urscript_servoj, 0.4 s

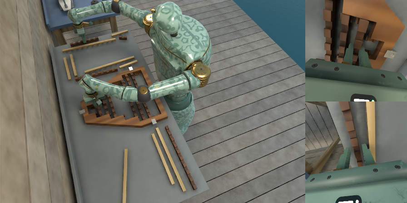R joints 92 77 -80 72 123 -110 40, 473 -596 36, 0 0 -100, 17 99 0, 32. L joints 98 -6 -81 43 118 -119 -12, 611 -1 48, 0 6 -100, 98 -17 -1, 15. Torso joints 258. Base. Camera 653 669 1080, -28 -44 -86, -85 52 1
servoj([1.6069, 1.3412, -1.4011, 1.2509, 2.1464, -1.9116, 0.6928]) # right
rq_move(180) # right
servoj([1.7020, -0.1024, -1.4066, 0.7479, 2.0639, -2.0779, -0.2056]) # left
rq_move(219) # left
set_torso([0.258])
set_base([0.000, 0.000, 0.0000])

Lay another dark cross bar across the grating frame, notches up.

servoj([1.5654, 1.3371, -1.4057, 1.2446, 2.1196, -1.8462, 0.6582]) # right
servoj([1.6745, -0.0657, -1.3822, 0.7843, 2.0476, -2.0278, -0.2341]) # left
rq_move(255) # left
